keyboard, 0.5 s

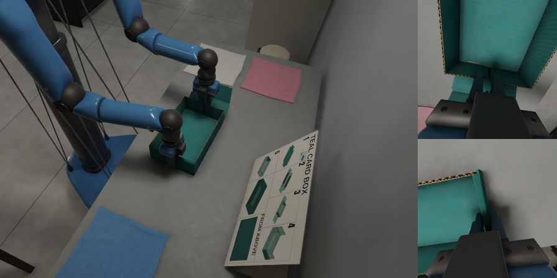R -77 891 559, 0 100 -1, -39 -1 -92, 20. L 40 853 821, 2 100 0, -92 2 40, 20. Base. Camera 934, 5 80 60, 100 -6 0

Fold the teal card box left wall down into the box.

R> f17 w1 x1
